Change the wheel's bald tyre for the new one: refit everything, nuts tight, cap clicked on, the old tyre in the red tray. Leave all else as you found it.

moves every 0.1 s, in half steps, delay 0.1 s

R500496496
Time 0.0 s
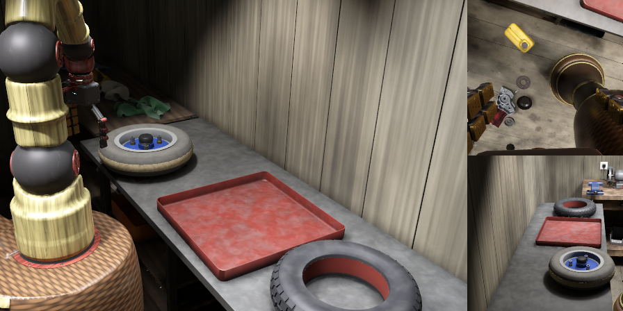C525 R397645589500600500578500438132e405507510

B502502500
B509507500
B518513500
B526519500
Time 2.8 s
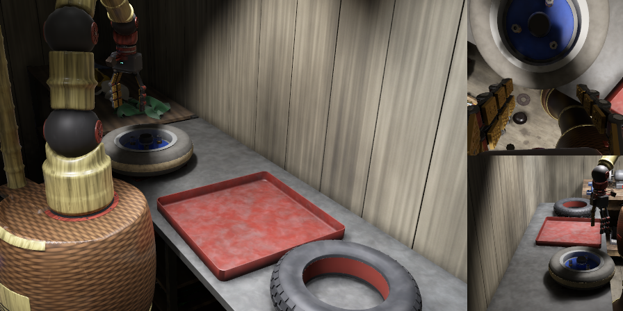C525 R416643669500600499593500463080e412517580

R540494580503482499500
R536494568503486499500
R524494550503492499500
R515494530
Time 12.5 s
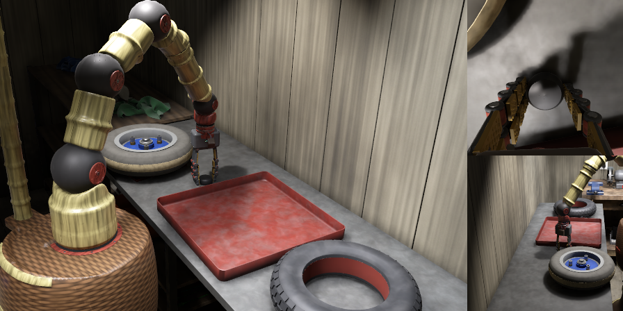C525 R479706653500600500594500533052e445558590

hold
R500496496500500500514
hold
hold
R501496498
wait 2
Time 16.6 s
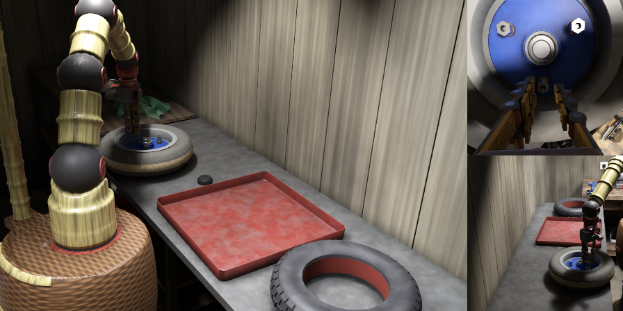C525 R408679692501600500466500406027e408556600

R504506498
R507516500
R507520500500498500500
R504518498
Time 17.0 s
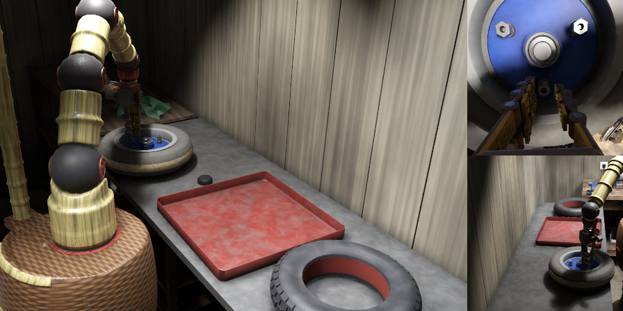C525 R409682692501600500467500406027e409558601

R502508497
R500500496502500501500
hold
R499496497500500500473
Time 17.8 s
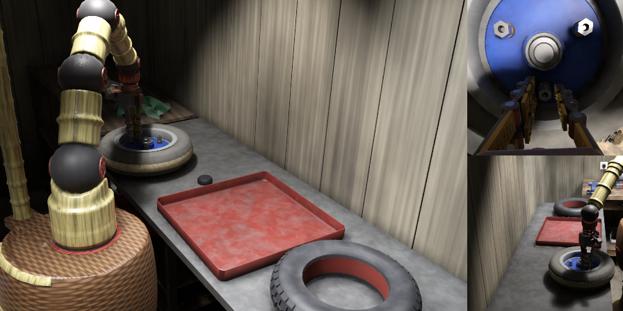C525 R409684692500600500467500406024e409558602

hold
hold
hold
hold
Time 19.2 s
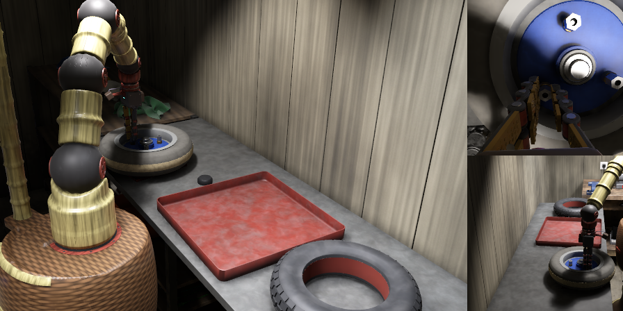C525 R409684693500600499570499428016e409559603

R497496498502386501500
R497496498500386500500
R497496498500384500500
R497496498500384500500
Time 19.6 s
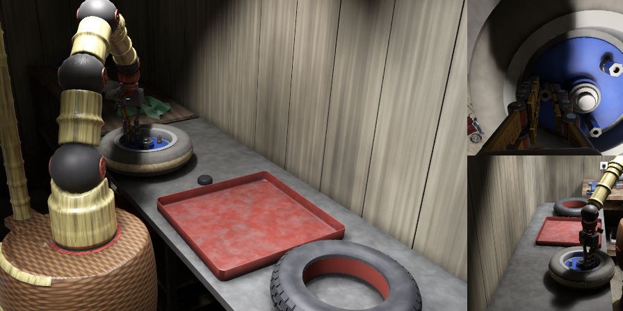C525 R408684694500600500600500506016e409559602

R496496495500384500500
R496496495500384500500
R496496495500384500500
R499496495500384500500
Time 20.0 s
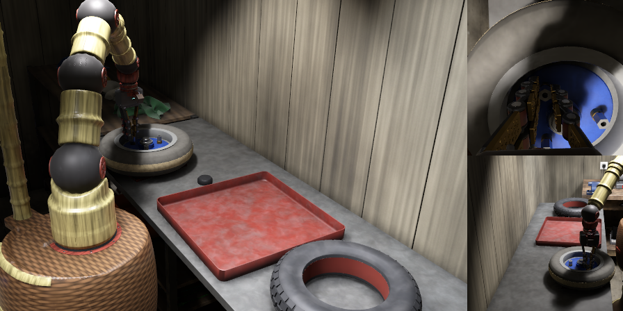C525 R408684693500600500560500580016e408559602

R499496495500384500500
R499496495500384500500
R499496495500386500500
R499496495500386500500
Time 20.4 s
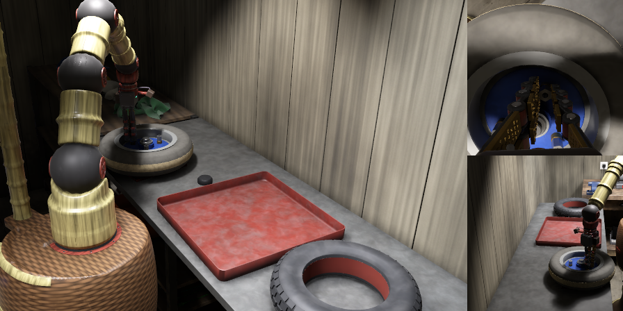C525 R407683693500600500478500598016e408558602

R500496496500384500500
R500496496500384500500
R500496496500392500510
R500496496500432500509
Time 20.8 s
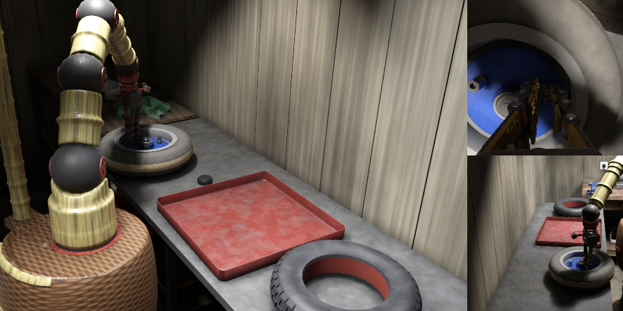C525 R408683692500600500412500548016e408558601

R499496497500476500500
R499496497500496500500
hold
hold
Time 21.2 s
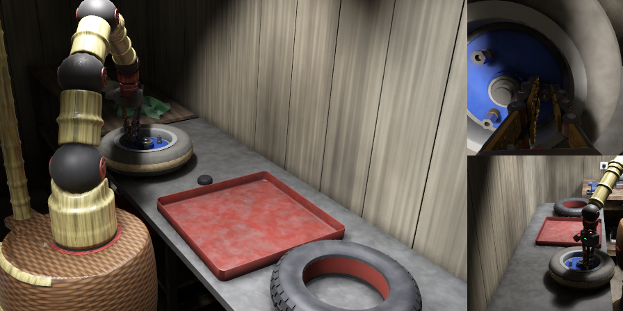C525 R408683692500600500404500528021e408558601

R502496497500508500500
R501496498500550500500
R500496500500594500500
R502498501500612500500
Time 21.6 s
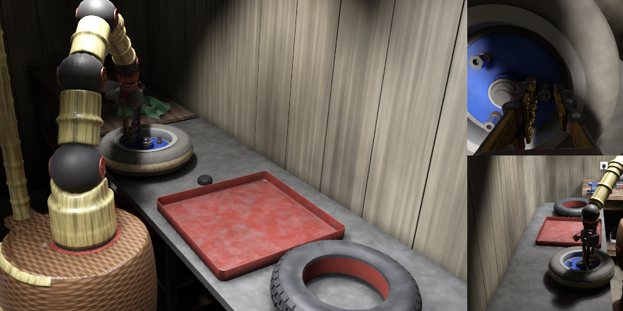C525 R408683692500600500414500552025e408559602

R503498499500616500500
R504498498500616500500
R502496497500616500500
R499496497500616500500
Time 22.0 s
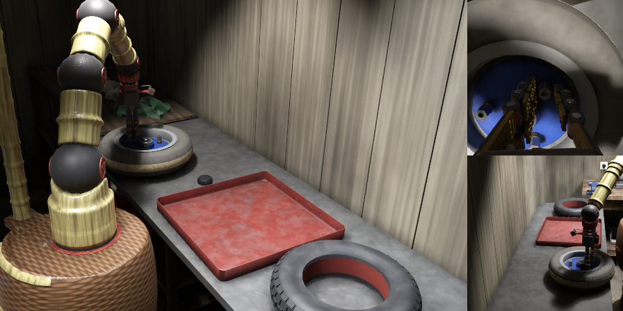C525 R408684693500600500483500599025e409559602

R499496497500618500500
R500496496500618500500
R502496497501616498500
R502496497500616500500
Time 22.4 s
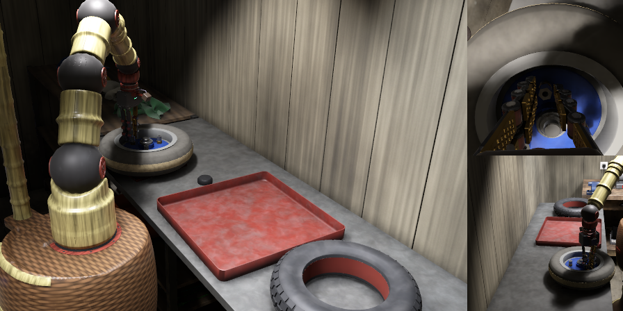C525 R408684693500600500565500576025e409559602

R499496497500616500500
R499496497500616500500
R499496497500616500500
R500496496500618500500
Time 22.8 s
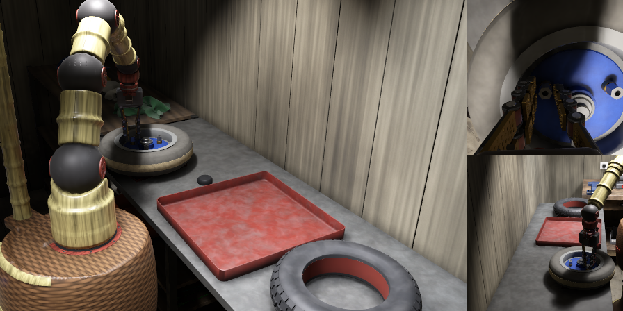C525 R408684693500600500600500499025e409559602

R500496496500618500500
R499496497500616500500
R501496498500616500500
R501496498500616500500
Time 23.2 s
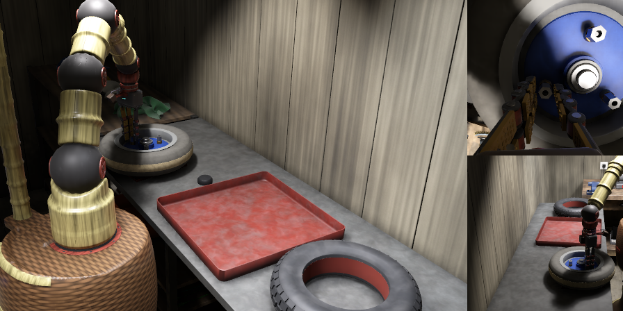C525 R408684693500600499564499423025e409559602

R500496496500616500500
R500496496501618498500
R500496496501618498500
R499496497502616501500
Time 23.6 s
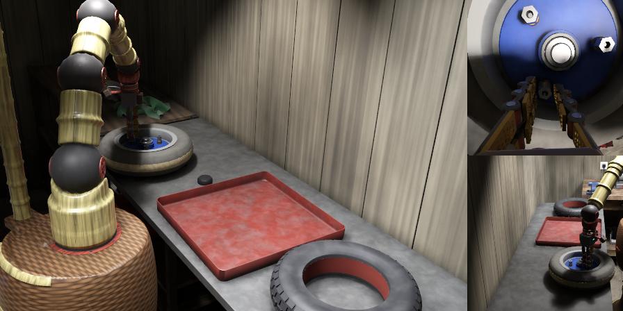C525 R408684693501600499481500402025e408559602

R499496497502608501475
R501496498500568500500
R501496498500524500500
hold
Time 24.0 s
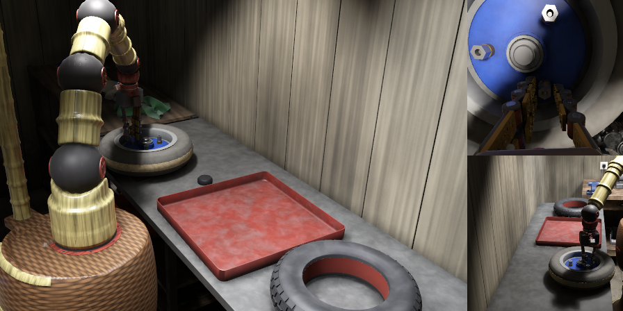C525 R408684693500600500427500431025e409559602

R500496496
hold
hold
hold
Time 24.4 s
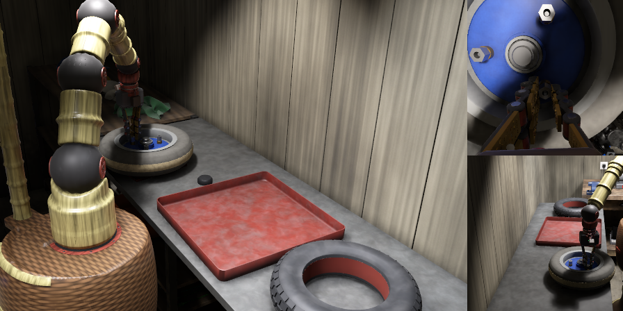C525 R408684693500600500427500431017e409559602

hold
hold
hold
hold
R500496496500452500500
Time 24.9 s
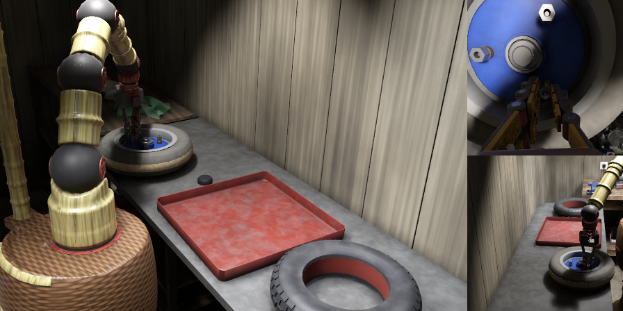C525 R408684693500600500427500431016e409559602

R500494496500404500500
R500494496500386500500
R500494496500384500500
R499494497500382500500
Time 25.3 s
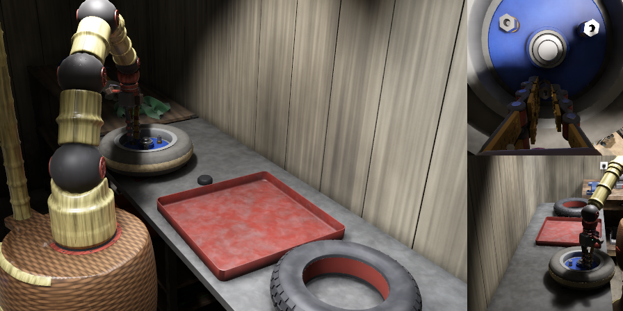C525 R408684693500600500497500400016e409559602

R499494497500384500500
R501494498500384500500
R501494498500382500500
R501494498500382500500
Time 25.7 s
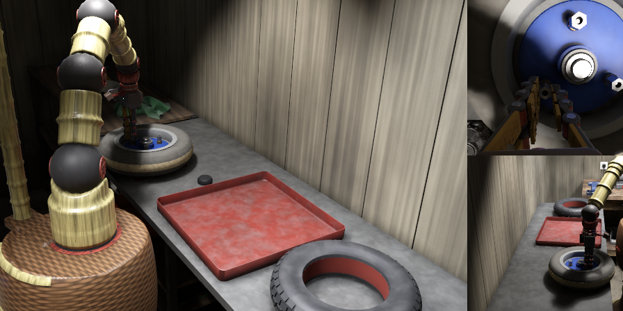C525 R408684693500600500575500434016e409559602

R501494498500384500500
R501494498500384500500
R499494497500384500500
R499494497500384500500
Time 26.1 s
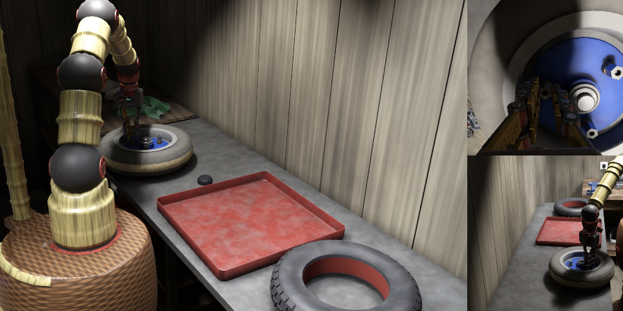C525 R408684693500600500599500514016e409559602

R498494499500382500500
R498494499500382500500
R498494499500384500500
R499494497500384500500
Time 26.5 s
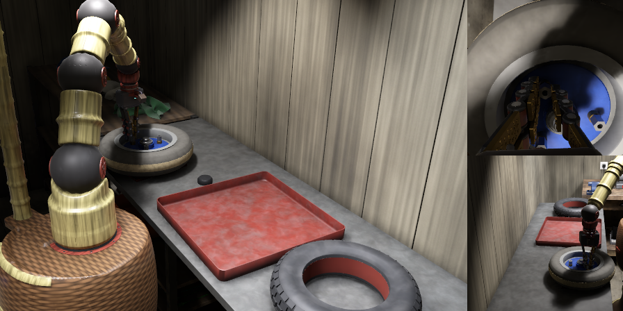C525 R408684693500600500553500585016e409559602

R499494497500384500500
R499494497500384500500
R499494497500382500500
R498494496500382500500
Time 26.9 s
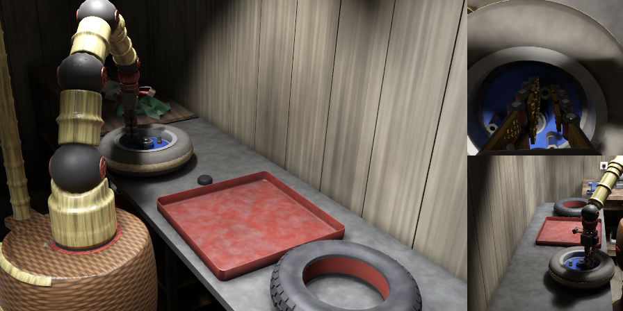C525 R408684693500600500469500595016e409559602

R498494496500384500500
R498494496500384500500
R498494496500390500510
R498494496500432500509
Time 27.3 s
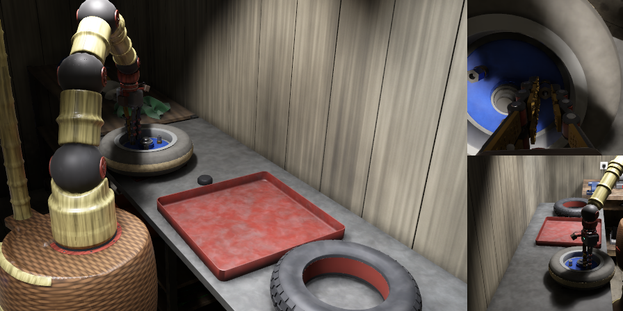C525 R408683693500600500408500539016e409559601

R498494496500476500500
hold
hold
hold
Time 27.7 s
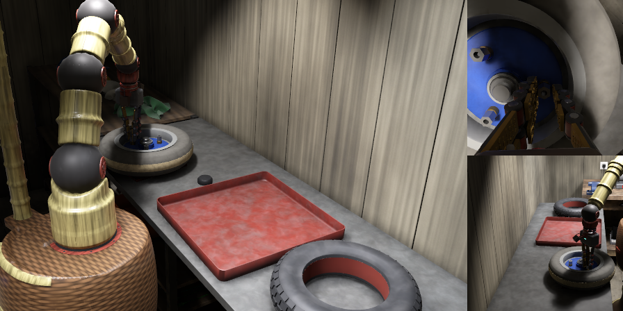C525 R408683693500600500404500529025e408559601

R502498497500508500500
R504498498500548500500
R502498497500592500500
R500498496500612500500
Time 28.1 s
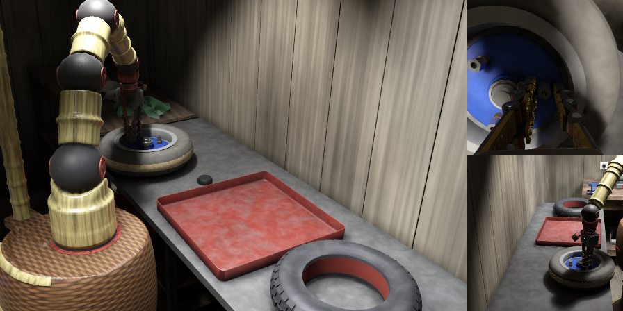C525 R408683693500600500420500560025e409559602

R500498496500616500500
R499496497500618500500
R499496497500618500500
R499496497500616500500
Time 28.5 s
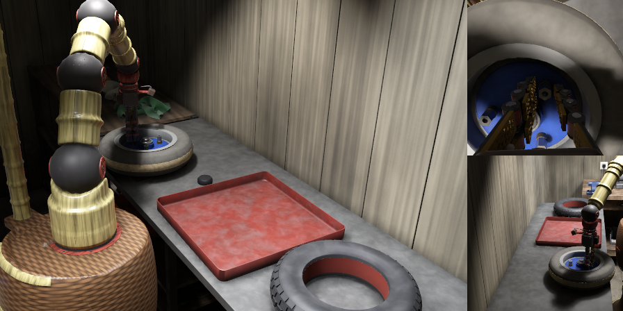C525 R408684693500600500495500600025e409559602

R500496496500616500500
R502496497500616500500
R502496497500616500500
R499496497500618500500
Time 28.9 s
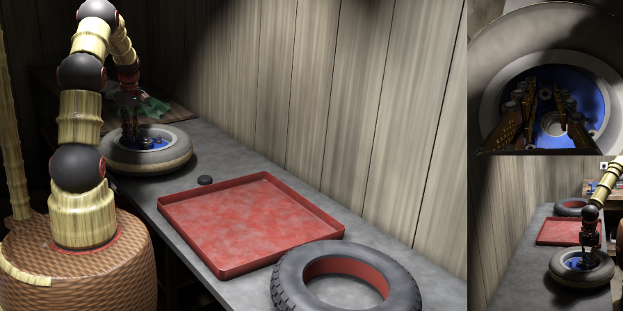C525 R408684693500600500573500569025e409559602

R499496497500618500500
R500496496500616500500
R502496497500616500500
R502496497500616500500
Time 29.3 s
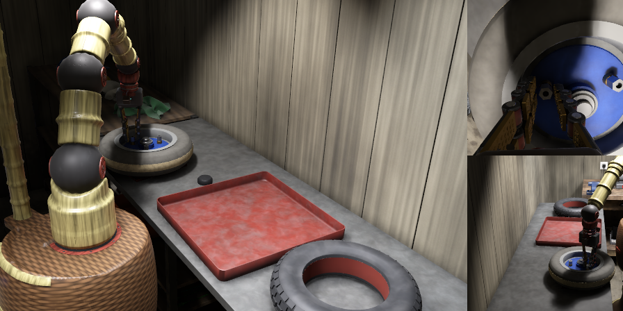C525 R408684693500600500599500488025e409559602

R499496497500616500500
R499496497501616498500
R499496497501616498500
R500496496500618500500
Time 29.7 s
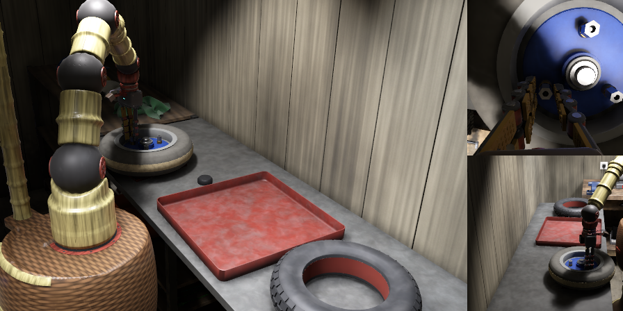C525 R408684693501600500555499416025e408559602

R500496496500618500500
R501496498502616501500
R499496497502616501500
R500494496500616500500
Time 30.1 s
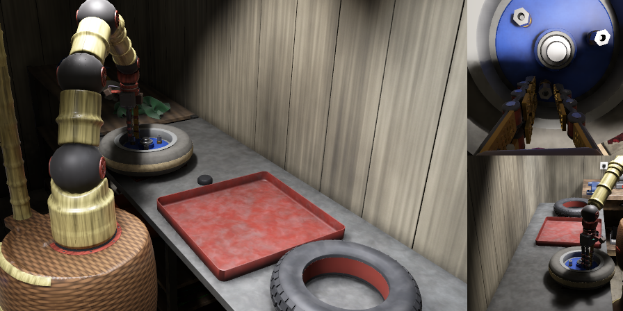C525 R408684693500600500471500404025e409559602

R500494496500608500475
R499496497500568500500
R501498498500526500500
R501496498
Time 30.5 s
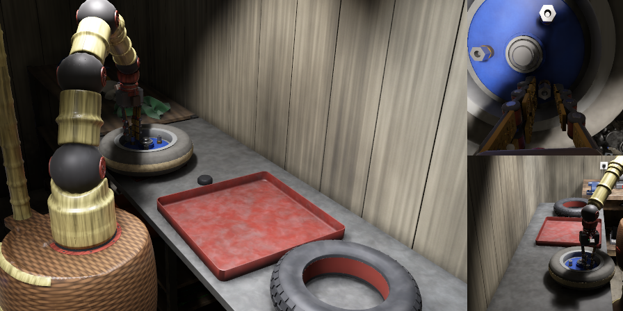C525 R408684693500600500427500432025e409560602

hold
hold
R500496496
hold
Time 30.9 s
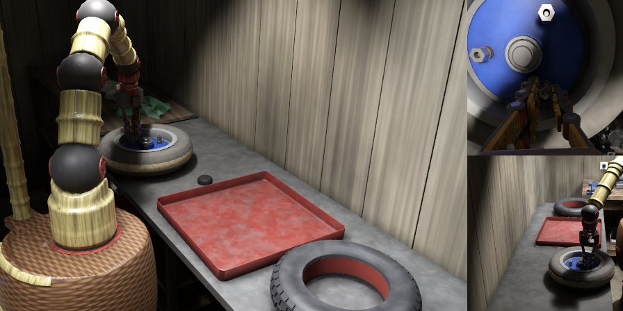C525 R408684693500600500427500432017e409560602

hold
hold
R500496496500452500500
R500496496500402500500
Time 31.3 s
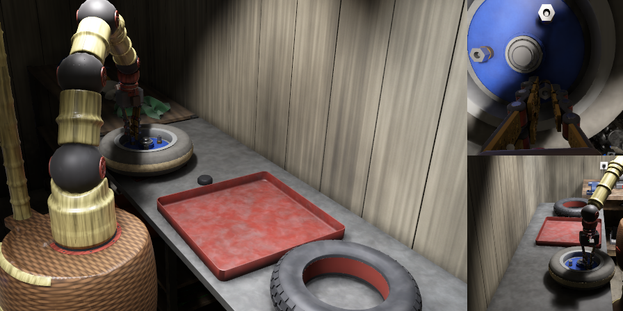C525 R408684693500600500437500422016e409559602

R500496496500384500500
R500496496500384500500
R500496496500384500500
R501496498500384500500
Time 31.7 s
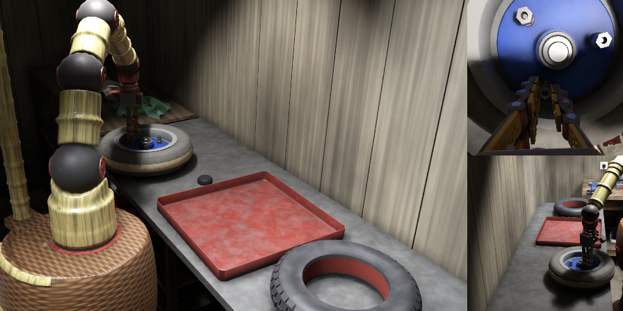C525 R408684693500600500518500402016e409559601

R501496498500384500500
R501496498500382500500
R501496498500382500500
R501496498500384500500
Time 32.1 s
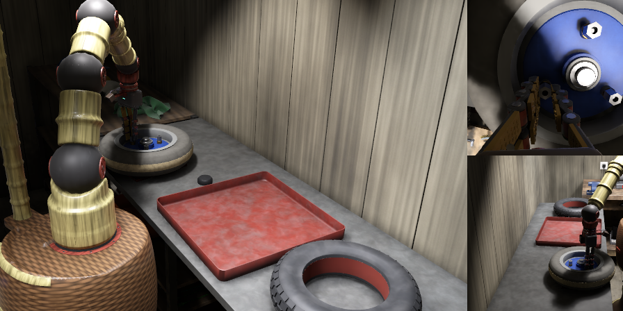C525 R408684693500600500587500451016e409559601

R501496498500384500500
R501496498500384500500
R498496499500384500500
R498496499500382500500
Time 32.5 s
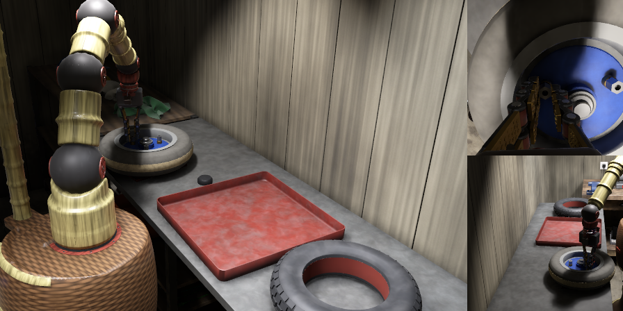C525 R408683693500600500594500535016e409559601

R498496499500382500500
R498496499500384500500
R498496499500384500500
R498496499500382500500
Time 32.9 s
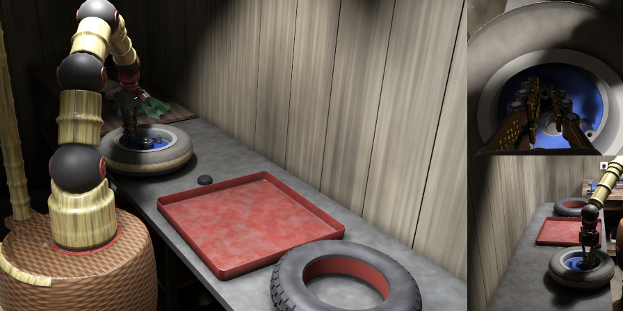C525 R408683693500600500533500594016e409560602

R499496497500382500500
R498496496500384500500
R498496496500384500500
R498496496500384500500
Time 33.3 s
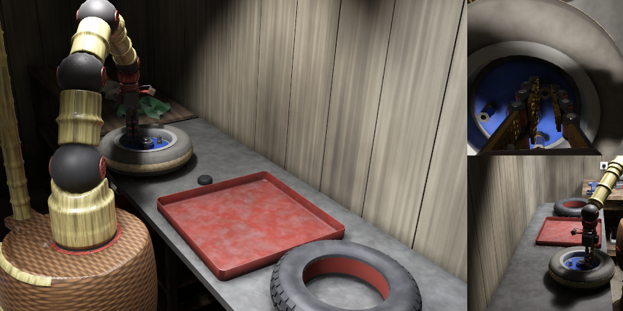C525 R408683693500600500449500586016e409559601

R498496496500384500500
R498496496500390500510
R498496496500430500509
hold
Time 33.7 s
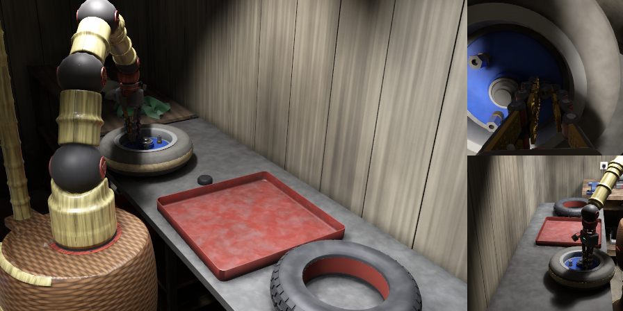C525 R408683693500600500405500530016e409559601

hold
hold
R500496496
R502496497500508500500
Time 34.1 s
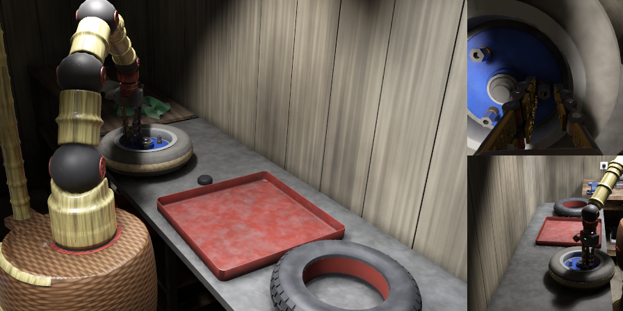C525 R408683693500600500404500529025e408559601

R502496497500548500500
R502498497500592500500
R499498497500612500500
R499496497500616500500
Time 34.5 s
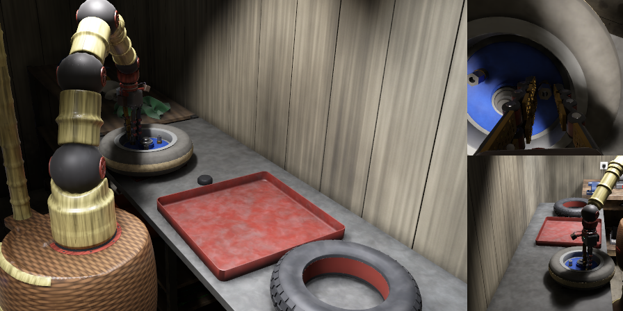C525 R408684693500600500435501576025e409560602

R499496497500618500500
R502496497500618500500
R502496497500616500500
R499496497500616500500
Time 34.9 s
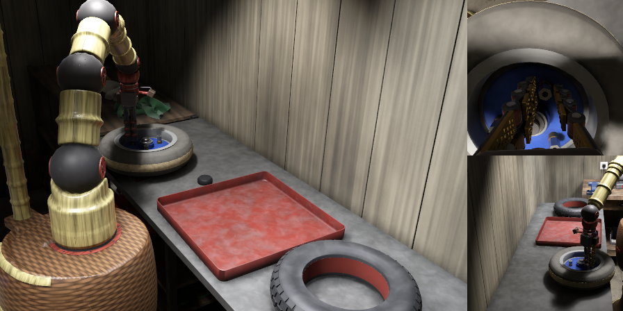C525 R408684693500600499516501599025e409560602

R499496497501616498500
R500496496501616498500
R500496496500616500500
R500496496500618500500
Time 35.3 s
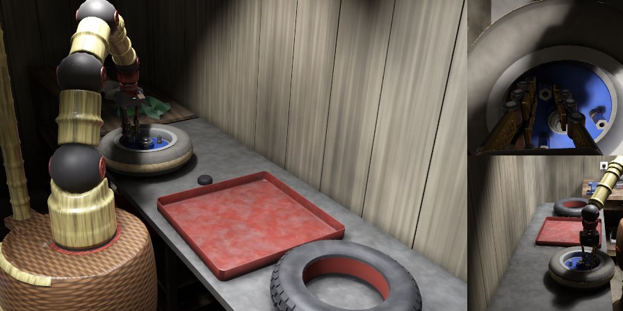C525 R408683693500600500586500551025e409560601

R501496498500618500500
R501496498502616501500
R499496497502616501500
R500496496500616500500
